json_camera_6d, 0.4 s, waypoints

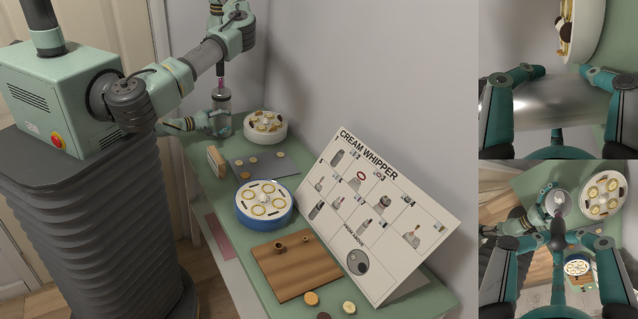R -71 -380 1215, -1 79 62, 89 29 -36, 24, tips 0 -21 145, 17 10 145, -18 10 145. L -57 -175 1384, 87 -21 44, 16 98 15, 77, tips 0 42 145, 30 -12 144, -55 -36 146. Base. Camera 813, 1 -78 -62
{"right": {"position": [-0.071, -0.380, 1.215], "rotation": [0.459, -0.546, 0.701, 0.888, 0.291, -0.355], "gripper": 0.024, "thumb": [0.000, -0.021, 0.145], "index": [0.017, 0.010, 0.145], "middle": [-0.018, 0.010, 0.145]}, "left": {"position": [-0.057, -0.175, 1.384], "rotation": [0.464, 0.062, -0.884, 0.158, 0.976, 0.151], "gripper": 0.077, "thumb": [0.000, 0.042, 0.145], "index": [0.030, -0.012, 0.144], "middle": [-0.055, -0.036, 0.146]}, "base": [0.000, 0.000, 0.000]}

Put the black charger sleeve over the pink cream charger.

{"right": {"position": [-0.072, -0.364, 1.228], "rotation": [0.459, -0.541, 0.705, 0.888, 0.288, -0.357], "gripper": 0.010, "thumb": [0.000, -0.004, 0.137], "index": [-0.005, -0.002, 0.132], "middle": [0.003, -0.003, 0.132]}, "left": {"position": [-0.057, -0.175, 1.383], "rotation": [0.463, 0.063, -0.884, 0.160, 0.975, 0.154], "gripper": 0.062, "thumb": [-0.001, 0.031, 0.143], "index": [0.002, -0.015, 0.135], "middle": [-0.008, -0.009, 0.137]}, "base": [0.000, 0.000, 0.000]}
